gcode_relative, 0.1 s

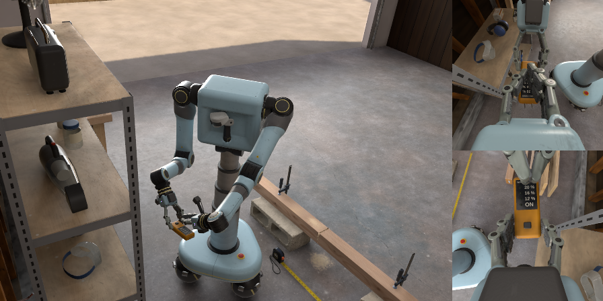R 500 -103 800, 45 54 -71, 83 -54 12, 50. L 525 -60 863, -40 -75 -52, -84 53 -12, 0. Camera 1826 414 2093, -82 -20 -53, -27 96 6

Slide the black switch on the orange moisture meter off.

T1 G91 G1 X-0.2 Y-4.5 Z-1.4 A0.0 B0.0 C-1.0 S41.0
